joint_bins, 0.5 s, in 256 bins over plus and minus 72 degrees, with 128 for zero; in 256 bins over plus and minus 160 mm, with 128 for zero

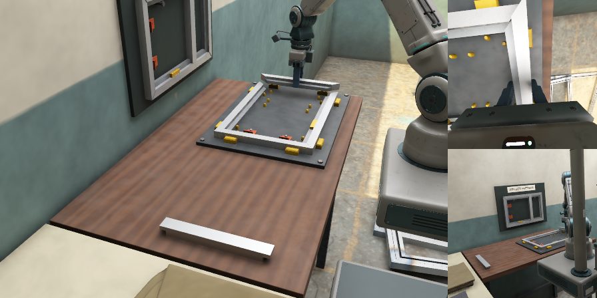R joints 40 39 -2 93 1 48 -40, 476 -366 55, 0 0 -100, -4 -100 0, 36. Torso joints 458. Camera 221 1032 588, 31 -81 -50, -94 -35 -1

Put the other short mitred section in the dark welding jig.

128 130 128 128 128 126 128 59 128
